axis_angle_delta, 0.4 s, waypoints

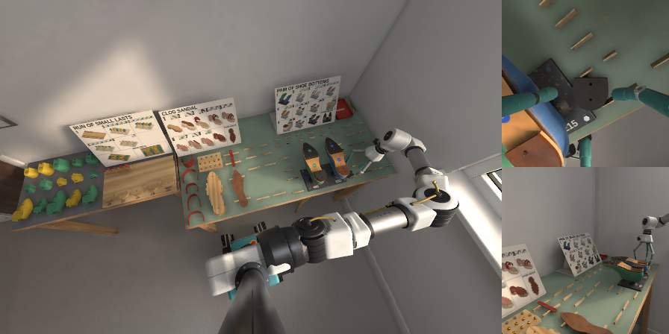R 297 -719 886, 1 16 -99, -93 -37 -7, 78, tips 0 -47 200, 38 22 199, -39 23 200. Base. Camera 51 -31 1881, 39 -11 -91, -29 -96 -1

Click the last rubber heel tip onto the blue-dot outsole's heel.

position: 0.0 -0.1 -2.4; rotation: -0.87 -0.49 0.03 0.7; gripper: 8.3; thumb: 0.0 -0.1 0.0; index: 0.3 0.2 0.0; middle: -0.2 0.1 0.0
base: 0.0 0.0 0.0
